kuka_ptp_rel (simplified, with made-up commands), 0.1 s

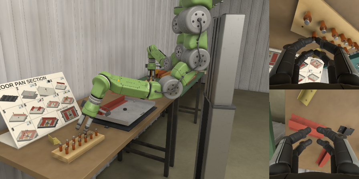R joints 60 -14 59 64 126 141 -21, 284 -550 970, 0 0 -100, 6 100 0, 12, tips 18 -14 147, 18 14 146, -18 14 147, -18 -14 147. L joints 16 -9 37 75 32 -93 -71, 561 318 915, 42 5 -91, -12 99 -1, 4, tips 19 9 147, 18 -11 147, -18 -7 146, -18 6 146. Torso joints 824. Base. Camera 212 1151 1352, 12 -96 -27, -99 -13 2

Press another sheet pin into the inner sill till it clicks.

L: GRIP(0.0)
